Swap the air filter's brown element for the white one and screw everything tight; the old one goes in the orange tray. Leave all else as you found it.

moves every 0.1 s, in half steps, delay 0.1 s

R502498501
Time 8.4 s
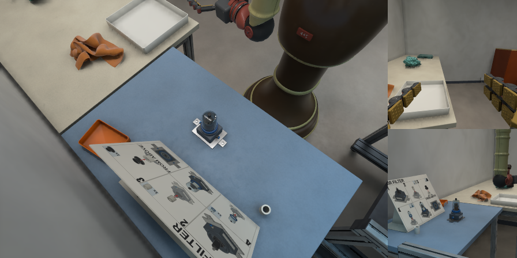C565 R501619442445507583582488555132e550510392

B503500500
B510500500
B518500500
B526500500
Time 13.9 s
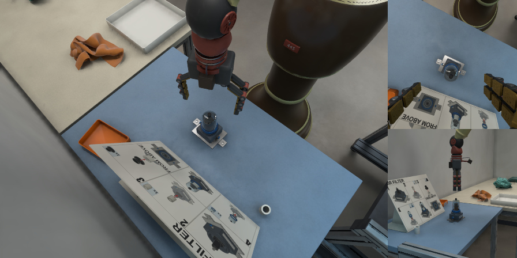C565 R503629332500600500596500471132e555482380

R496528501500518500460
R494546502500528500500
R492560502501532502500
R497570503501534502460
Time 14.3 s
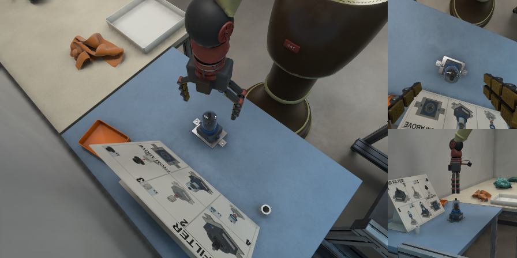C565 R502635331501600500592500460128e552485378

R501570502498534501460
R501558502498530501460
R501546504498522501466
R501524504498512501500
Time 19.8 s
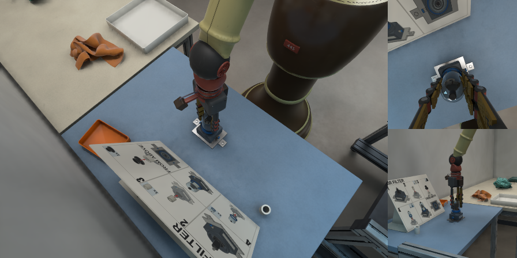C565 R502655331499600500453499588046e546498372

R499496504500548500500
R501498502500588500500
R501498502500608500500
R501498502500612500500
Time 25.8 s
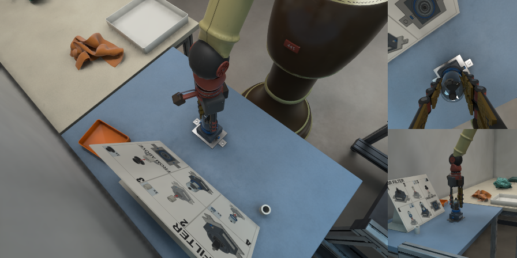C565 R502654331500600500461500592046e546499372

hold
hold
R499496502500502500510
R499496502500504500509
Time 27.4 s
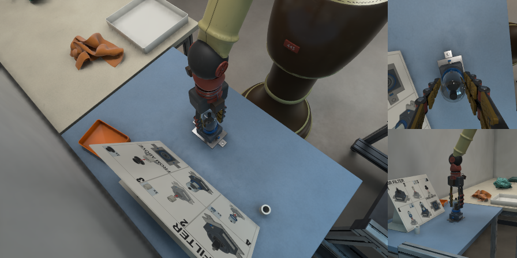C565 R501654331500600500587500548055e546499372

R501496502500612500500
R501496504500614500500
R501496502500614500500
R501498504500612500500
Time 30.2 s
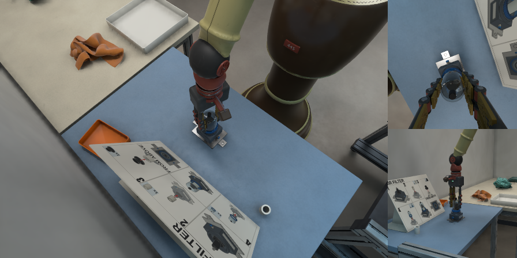C565 R502654331500600500416500445046e547499373

R501498502500386500500
R501498502500386500500
R501498502500386500500
R501498502500388500500
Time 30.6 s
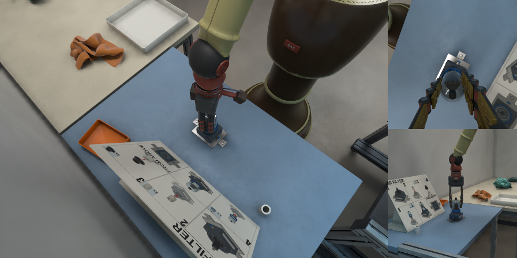C565 R502654331500600500484500401046e547499373

R501498502500388500500
R501498502500386500500
R501498502499386498500
R501498502499386498500
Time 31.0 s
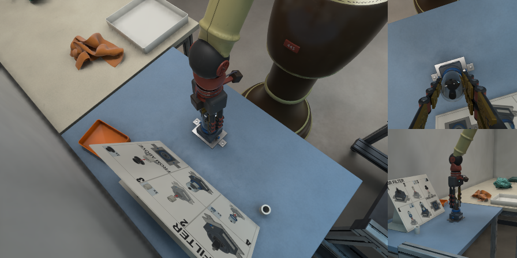C565 R502654331500600500561501421046e547499373

R501498502500386500500
R501498502498388499500
R501498504499388498500
R501498504500386500500
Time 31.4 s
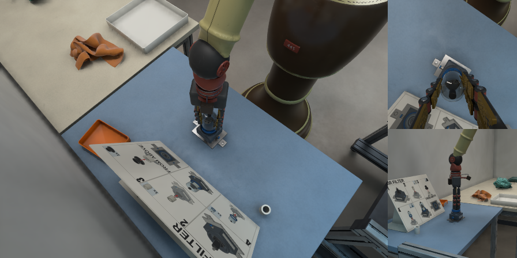C565 R502654331500600500600500492046e547499373

R499498504500386500500
R499498504500386500500
R499498504500386500500
R499498504500386500500
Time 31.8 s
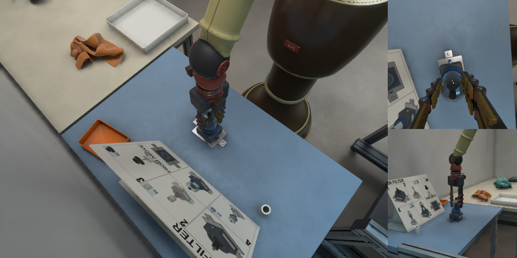C565 R502654331500600500573500568046e547499373

R499498502500388500500
R499498502500388500500
R499498502500386500500
R499498502500394500500
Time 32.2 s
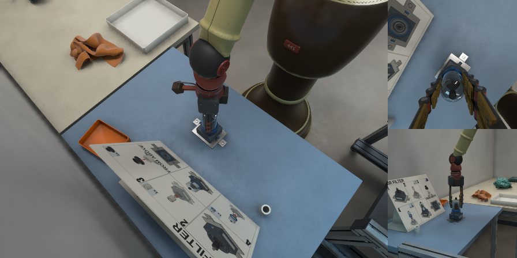C565 R502654331500600500500500600046e547499373

R499498502500432500500
R499498502500474500500
hold
hold
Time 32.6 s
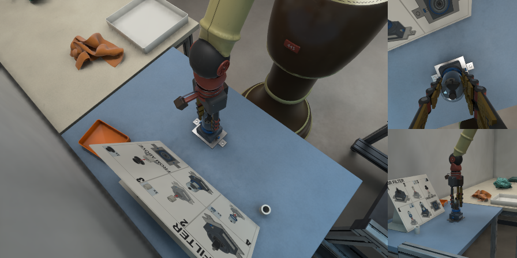C565 R502654331500600500451500587046e547499373

R501496502500500500500
hold
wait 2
R499498502500502500510
R499498502500504500500
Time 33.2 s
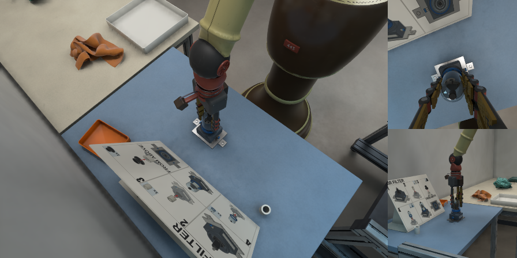C565 R502654331500600500451500587046e547499373

hold
R499498502500510500500
R499498502500548500500
R499496504500588500500
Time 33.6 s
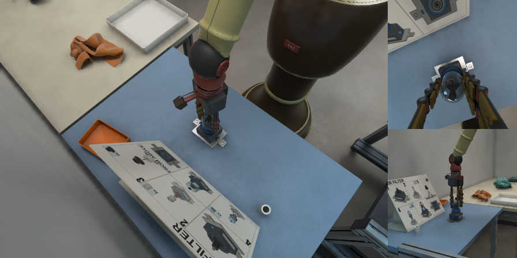C565 R502654331500600500458500591054e547499373

R501496504500610500500
R501496504500614500500
R501496502500612500500
R501496502500612500500
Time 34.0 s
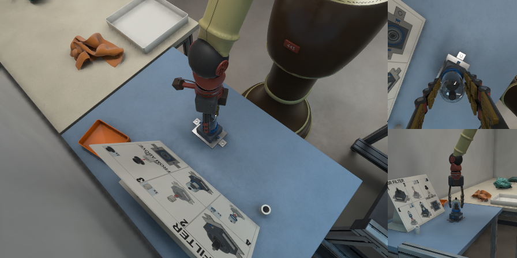C565 R502654331500600500534500594056e547499373

R501498502500612500500
R501498502500612500500
R501496502500614500500
R501496502500614500500
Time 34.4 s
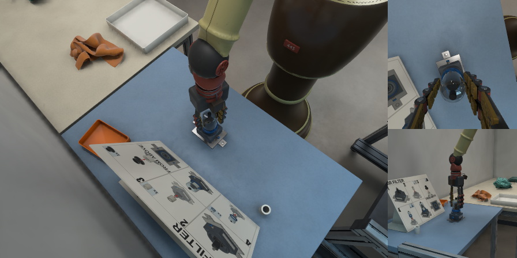C565 R502654331500600500592500539056e547499373

R501496504502612499500
R499498504502612499500
R499496502500612500500
R501496502500614500500
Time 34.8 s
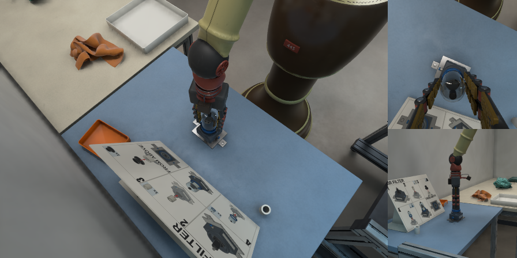C565 R501654331500600500591500459056e547499373

R501496502500614500500
R501498502500612500500
R501498504500612500500
R501496504500612500500
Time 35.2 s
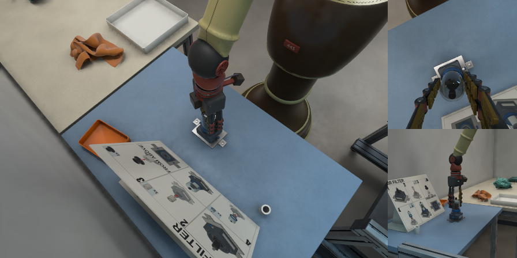C565 R502654331500600500532500405056e547499373

R501496502500612500500
R501496502500614500500
R501496502500614500500
R501496502500612500500
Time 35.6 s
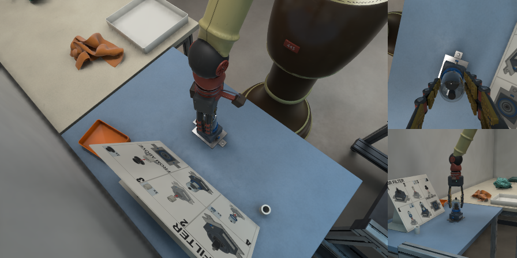C565 R502654331500600500452500412056e547499373

R501496504500612500500
R501498504500612500500
R501498502500612500500
R501496502500614500460
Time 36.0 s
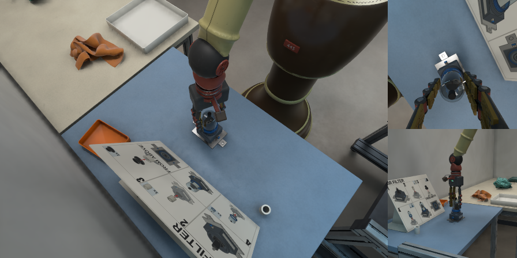C565 R502654331500600500403500475056e547499373

R499496502500614500460
R501496502500604500460
R501498502500566500500
R501496502501516502460
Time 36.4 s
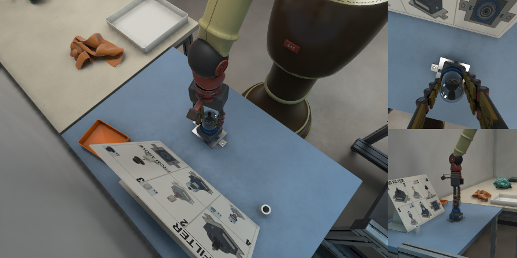C565 R502654331500600500413500550049e547499373

R499496504501456502460
R499496504500410500490
R499496504500390500490
R499496504500386500490
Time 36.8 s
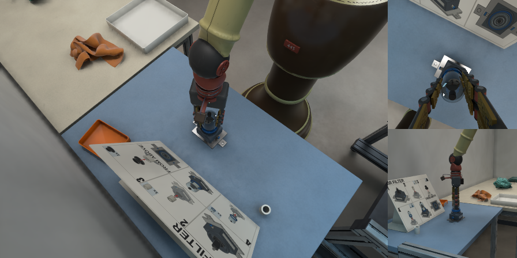C565 R502654331500600500401500514046e547499373

R499496504500386500500
R499496502500384500500
R499496502500384500500
R499496502500386500500
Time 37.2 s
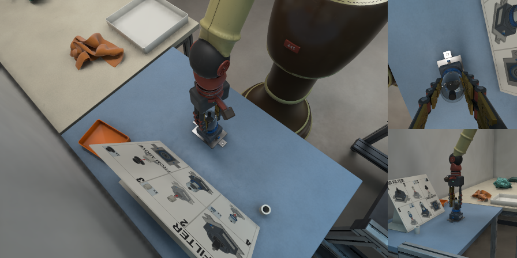C565 R502654331500600500423500437046e547499373

R499496502499386498500
R497496503499386498500
R497496503500386500500
R499496502500384500500
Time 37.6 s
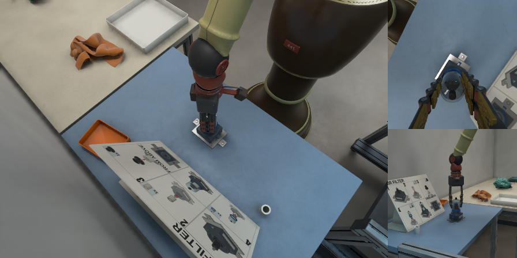C565 R502654331500600500493500400046e547499373

R499496502498384501500
R499496502498386501500
R499496502498386501500
R498496501498386501500
